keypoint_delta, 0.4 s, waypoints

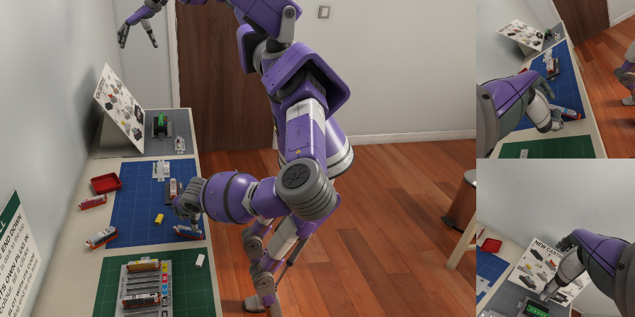R -350 344 1329, 0 100 0, -99 0 -17, 96, tips 15 -12 123, 21 106 124, 4 106 125, -13 107 122. L -114 719 792, -3 100 4, 45 5 -89, 13, tips 17 -27 107, 17 -67 108, 6 -43 74, -10 -40 66. Base. Camera 773, 2 52 85, 100 -4 0

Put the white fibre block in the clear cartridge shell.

R500500500500501500500501500 L522500446515501503483501487t500500500i500500500m500500500r500501499 B500500500
